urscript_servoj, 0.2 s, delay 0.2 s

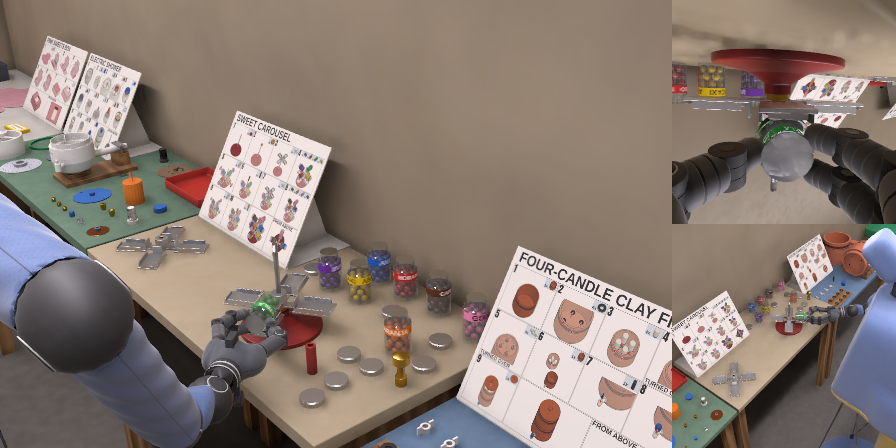R joints 61 78 -123 114 44 17 -29, 615 -352 84, 72 69 -7, -69 72 1, 29, tips 0 -26 176, 15 25 178, -15 26 178. Torso joints 750. Base. Camera -6 -1582 899, 50 76 -41, 82 -57 -5
servoj([1.0595, 1.3655, -2.1445, 1.9868, 0.7757, 0.2980, -0.5020])
rq_move(207)
set_thumb([0.000, -0.026, 0.176])
set_index([0.015, 0.025, 0.178])
set_middle([-0.015, 0.026, 0.178])
set_torso([0.750])
set_base([0.000, 0.000, 0.0000])

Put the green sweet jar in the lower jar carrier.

servoj([1.0288, 1.3666, -2.1073, 1.9853, 0.7595, 0.2948, -0.5051])
rq_move(204)
set_thumb([0.000, -0.028, 0.176])
set_index([0.015, 0.027, 0.178])
set_middle([-0.015, 0.027, 0.178])
set_base([0.000, 0.000, -0.0001])
